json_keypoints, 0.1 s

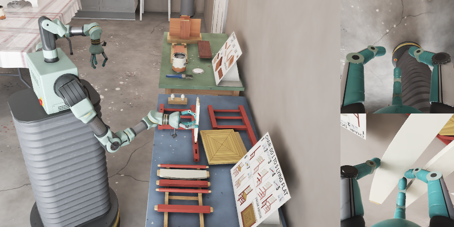R 660 -328 170, 80 -61 0, 61 80 0, 42, tips 0 -44 147, 10 19 140, -10 20 140. L 402 440 253, 0 0 -100, 86 -50 0, 53, tips 0 34 147, 30 -17 146, -30 -17 146. Base. Camera -293 -1542 1244, 45 70 -56, 85 -53 2
{"right": {"points": [564.8, -255.0, 169.9, 641.5, -352.5, 170.2, 679.2, -302.8, 170.0], "thumb": [0.0, -43.8, 146.5], "index": [10.3, 19.4, 140.2], "middle": [-9.7, 19.5, 140.3]}, "left": {"points": [402.6, 439.9, 373.3, 433.6, 422.0, 253.1, 370.8, 458.6, 253.4], "thumb": [0.0, 34.5, 146.6], "index": [29.8, -16.9, 146.1], "middle": [-29.8, -16.9, 146.1]}, "base": [0.0, 0.0, 0.000]}

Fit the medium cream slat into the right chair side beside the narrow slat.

{"right": {"points": [564.9, -255.7, 169.1, 646.5, -346.8, 169.2, 675.0, -309.0, 169.2], "thumb": [0.0, -6.1, 132.6], "index": [-2.6, -1.6, 128.6], "middle": [2.9, -1.6, 128.7]}, "left": {"points": [402.4, 439.9, 373.3, 433.7, 421.9, 253.2, 370.4, 458.8, 253.5], "thumb": [0.0, 34.7, 146.7], "index": [30.2, -17.0, 146.2], "middle": [-30.2, -17.0, 146.2]}, "base": [0.1, 0.0, 0.000]}
